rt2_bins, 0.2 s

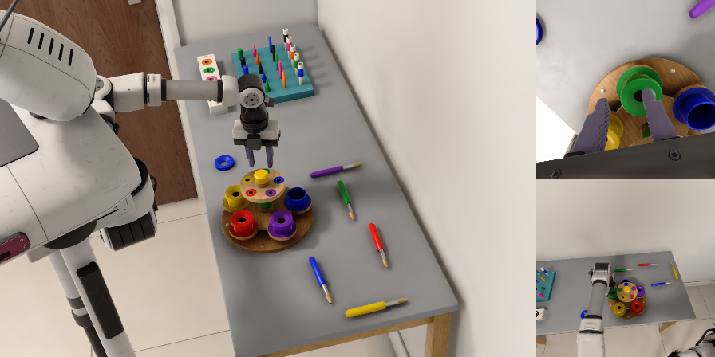R 668 210 111, 1 0 -100, 72 -69 1, 37. Base. Camera -9 -1046 1334, 36 65 -67, 83 -55 -10

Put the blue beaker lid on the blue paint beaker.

0 122 164 136 128 128 81 87 128 128 128
